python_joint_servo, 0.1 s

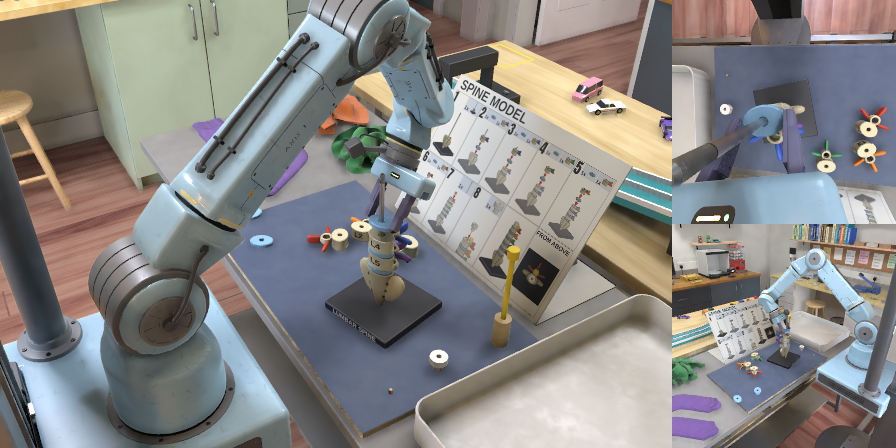R joints -3 45 22 97 -36 90 -10, 466 144 217, -56 -13 -82, -23 97 0, 46. Torso joints 574. Base. Camera -49 -666 871, 39 72 -58, 87 -49 -2
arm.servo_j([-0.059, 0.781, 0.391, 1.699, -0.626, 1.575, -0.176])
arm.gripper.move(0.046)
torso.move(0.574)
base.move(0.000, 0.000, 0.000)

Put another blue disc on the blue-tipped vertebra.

arm.servo_j([-0.064, 0.809, 0.383, 1.708, -0.616, 1.523, -0.153])
arm.gripper.move(0.037)
